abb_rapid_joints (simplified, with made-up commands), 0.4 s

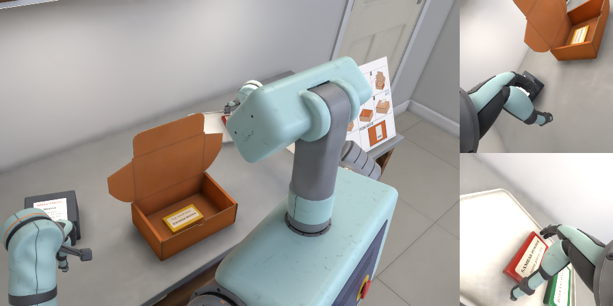R joints 40 55 -11 53 58 -65 43, 589 -591 820, 0 0 -100, 83 -55 0, 81, tips 13 -23 96, 18 101 97, 4 102 98. L joints 33 31 -3 127 99 -129 45, 442 176 951, 0 0 -100, -71 70 0, 50, tips 12 -8 104, 18 -71 105, 4 -71 105. Torso joints 229. Base. Camera -72 421 1669, 42 -65 -63, -79 -61 10
T_ROB_R: MoveAbsJ [39.8,55.4,-11.3,53.1,57.5,-65.4,43.4], v10, fine, tool0;
T_ROB_R: g_MoveTo 80.6;
T_ROB_R: Set_thumb [13.0,-22.7,96.4];
T_ROB_R: Set_index [18.2,100.8,96.5];
T_ROB_R: Set_middle [3.8,101.9,97.7];
T_ROB_L: MoveAbsJ [33.3,30.7,-2.6,126.6,99.4,-129.1,45.4], v10, fine, tool0;
T_ROB_L: g_MoveTo 49.9;
T_ROB_L: Set_thumb [12.5,-8.2,104.2];
T_ROB_L: Set_index [18.0,-70.6,105.5];
T_ROB_L: Set_middle [3.8,-70.8,104.8];
Set_torso [229.1];
Set_base [0.0,0.0,0.0];

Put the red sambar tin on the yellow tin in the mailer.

T_ROB_R: MoveAbsJ [39.8,54.9,-11.5,52.2,57.0,-64.2,42.8], v20, fine, tool0;
T_ROB_R: Set_thumb [13.0,-18.7,98.4];
T_ROB_R: Set_index [18.2,97.8,98.5];
T_ROB_R: Set_middle [3.8,96.9,100.7];
T_ROB_L: g_MoveTo 50.4;
T_ROB_L: Set_thumb [12.5,-8.0,104.2];
T_ROB_L: Set_index [18.0,-70.4,105.4];
T_ROB_L: Set_middle [3.8,-70.7,104.8];
